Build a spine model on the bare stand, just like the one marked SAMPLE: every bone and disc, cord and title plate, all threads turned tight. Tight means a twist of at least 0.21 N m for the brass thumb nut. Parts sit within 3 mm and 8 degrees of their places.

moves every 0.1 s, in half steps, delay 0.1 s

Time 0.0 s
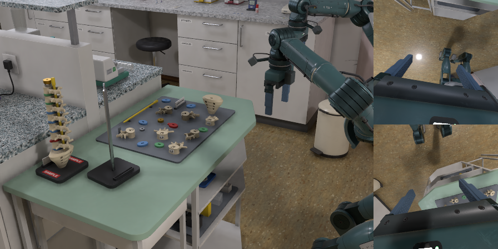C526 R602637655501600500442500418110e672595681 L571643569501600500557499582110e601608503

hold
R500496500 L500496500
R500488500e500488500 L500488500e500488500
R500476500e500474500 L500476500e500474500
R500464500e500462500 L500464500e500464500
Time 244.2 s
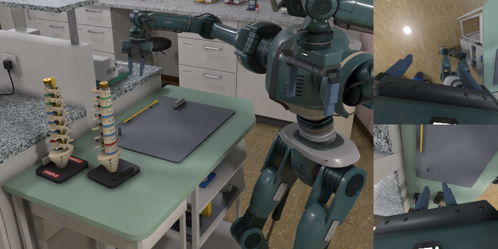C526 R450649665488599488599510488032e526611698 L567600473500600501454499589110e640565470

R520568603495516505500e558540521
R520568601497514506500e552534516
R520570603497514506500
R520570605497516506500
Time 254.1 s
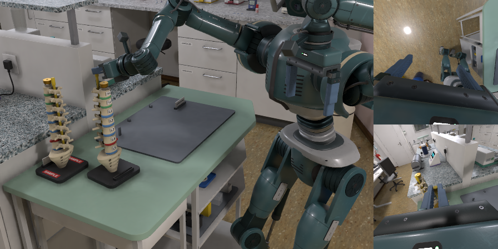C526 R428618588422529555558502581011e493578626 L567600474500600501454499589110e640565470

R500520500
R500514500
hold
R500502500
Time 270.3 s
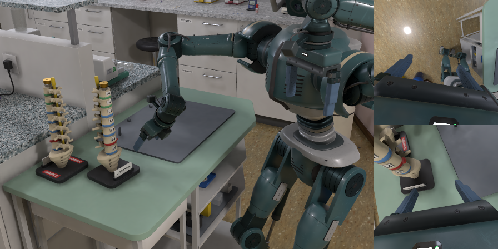C526 R464684588454581536562501579093e486612639 L567600473500600501454499589110e640565470

done
